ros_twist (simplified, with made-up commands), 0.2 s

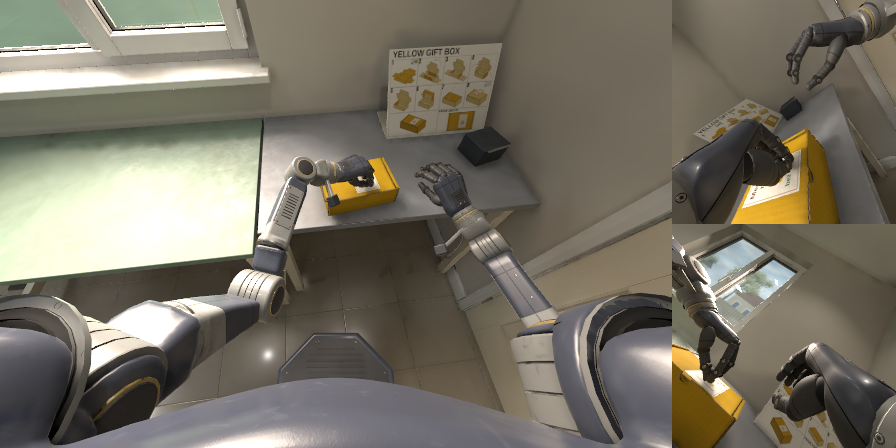R 543 -235 161, 82 35 -45, 35 31 88, 18, tips 15 30 124, 21 63 126, 4 63 125, -12 64 122, -27 66 109. L 594 -100 89, 22 -45 -87, -38 78 -50, 0, tips 15 -46 123, 21 -53 126, 4 -50 125, -13 -50 121, -27 -53 109. Base. Head 0 58. Camera 100 -2 646, 53 0 -85, 0 -100 0

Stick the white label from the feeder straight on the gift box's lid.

right_twist: {linear: {x: 0.002, y: 0.000, z: -0.001}, angular: {x: 0.00, y: 0.00, z: 0.00}}
right_gripper: {position: 0.018}
right_thumb: {thumb_x: 0.000, thumb_y: 0.000, thumb_z: 0.000}
right_index: {index_x: 0.000, index_y: 0.000, index_z: 0.000}
right_middle: {middle_x: 0.000, middle_y: 0.000, middle_z: 0.000}
right_ring: {ring_x: 0.000, ring_y: 0.000, ring_z: 0.000}
right_little: {little_x: 0.000, little_y: 0.000, little_z: 0.000}
left_twist: {linear: {x: -0.002, y: 0.001, z: -0.042}, angular: {x: 0.00, y: 0.00, z: 0.00}}
left_gripper: {position: 0.000}
left_thumb: {thumb_x: 0.004, thumb_y: -0.005, thumb_z: -0.005}
left_index: {index_x: 0.000, index_y: 0.000, index_z: 0.000}
left_middle: {middle_x: 0.000, middle_y: 0.000, middle_z: 0.000}
left_ring: {ring_x: 0.000, ring_y: 0.000, ring_z: 0.000}
left_little: {little_x: 0.000, little_y: 0.000, little_z: 0.000}
cmd_vel: {linear: {x: 0.000, y: 0.000}, angular: {z: 0.00}}
head: {pan: 0.00, tilt: 0.00}
